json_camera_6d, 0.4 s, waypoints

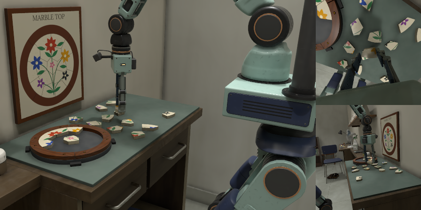R -134 -5 1247, -4 95 31, -23 -31 92, 55. Base. Camera 468, 4 -95 -31
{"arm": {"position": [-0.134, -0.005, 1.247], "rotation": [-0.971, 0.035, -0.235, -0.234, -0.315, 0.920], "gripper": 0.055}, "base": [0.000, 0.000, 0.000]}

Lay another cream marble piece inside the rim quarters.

{"arm": {"position": [-0.177, 0.016, 1.180], "rotation": [-0.694, 0.196, -0.693, -0.719, -0.245, 0.651], "gripper": 0.049}, "base": [0.000, 0.000, 0.000]}
